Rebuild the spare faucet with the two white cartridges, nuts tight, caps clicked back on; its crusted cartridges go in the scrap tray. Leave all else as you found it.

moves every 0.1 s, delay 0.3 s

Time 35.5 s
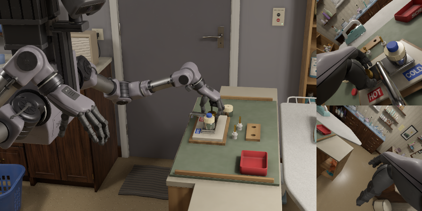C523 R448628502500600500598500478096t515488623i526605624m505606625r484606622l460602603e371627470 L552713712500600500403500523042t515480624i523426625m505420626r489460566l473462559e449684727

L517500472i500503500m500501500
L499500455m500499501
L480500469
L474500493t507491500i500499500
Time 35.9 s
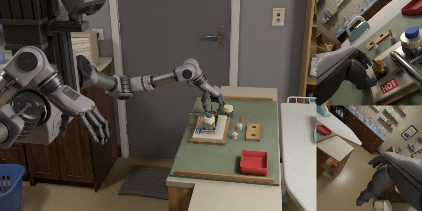C523 R448628502500600500598500478096t515488623i526605624m505606625r484606622l460602603e371627470 L559713720500600499403500523037t515479624i523427625m505428625r489460566l473462559e458687720

L485500527
L501500542t500499500
L518501533m500509498
L524501507i499509500
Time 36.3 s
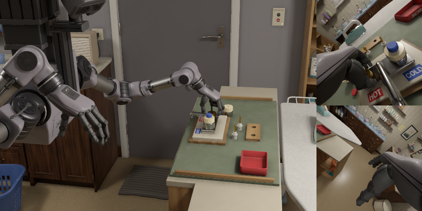C523 R448628502500600500598500478096t515488623i526605624m505606625r484606622l460602603e371627470 L552713712500600500403500523041t515480624i523427625m505420627r489460566l473462559e449684727

L516501472i500503500m500501500
L498501456m500499500
L480501469i500499500
L474501492t507492500
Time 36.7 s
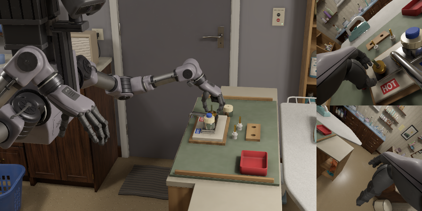C523 R448628502500600500598500478096t515488623i526605624m505606625r484606622l460602603e371627470 L559713720500600499403500523037t515479624i523427626m505427625r489460566l473462559e458687720

L484500526
L502500543t501499500
L518500533m500510499
L525500508t499500500i499509499
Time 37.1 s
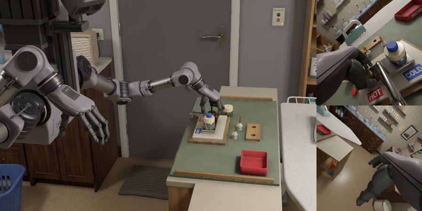C523 R448628502500600500598500478096t515488623i526605624m505606625r484606622l460602603e371627470 L552713712500600500403500523042t515480624i523427626m505419626r489460566l473462559e449684727

L516501472i500503500m500501500
L499501455
L480501470i500499500m500499500
L475500494t507492500
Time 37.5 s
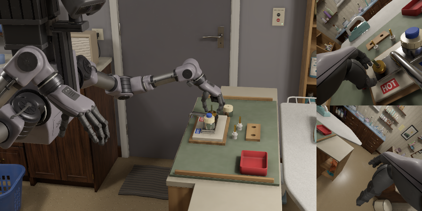C523 R448628502500600500598500478096t515488623i526605624m505606625r484606622l460602603e371627470 L559713720500600499403500523037t515479624i523427625m505428625r489460566l473462559e458687720

L485500527
L500500540t501499500
L508501520m500509498
L508500488t499500500i499509499m500504499
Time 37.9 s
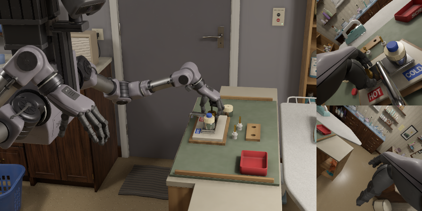C523 R448628502500600500598500478096t515488623i526605624m505606625r484606622l460602603e371627470 L552713712500600500403500523042t515480625i523427625m505420627r489460566l473462559e449684727

L506501479i499507499m500501500
L502500490i499506499
Li500501500m500499500
L501500500i500499500
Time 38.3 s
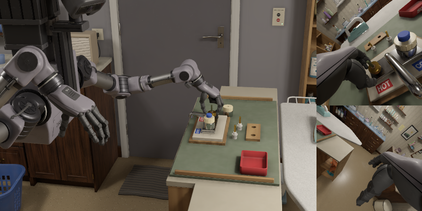C523 R448628502500600500598500478096t515488623i526605624m505606625r484606622l460602603e371627470 L555713715500600500403500523038t515480625i523426625m505427625r489460566l473462559e453686724

hold
Li500499500
hold
hold
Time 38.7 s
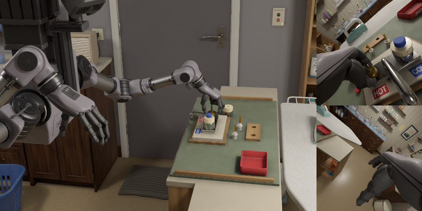C523 R448628502500600500598500478096t515488623i526605624m505606625r484606622l460602603e371627470 L555713715500600500403500523037t515480625i523428625m505427625r489460566l473462559e453686723

L510500513
L517500520
L511499495
L495500465
L479502469
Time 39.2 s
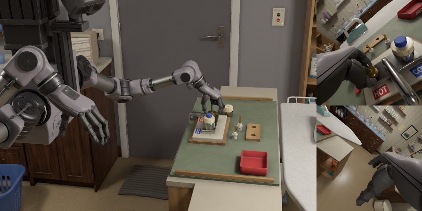C523 R448628502500600500598500478096t515488623i526605624m505606625r484606622l460602603e371627470 L557713718500600500403500523039t515480625i523427625m505426625r489460566l473462559e457686721

L474501493t508491499
L485499527t503495499
L501500542t501499500
L517501533m500509499
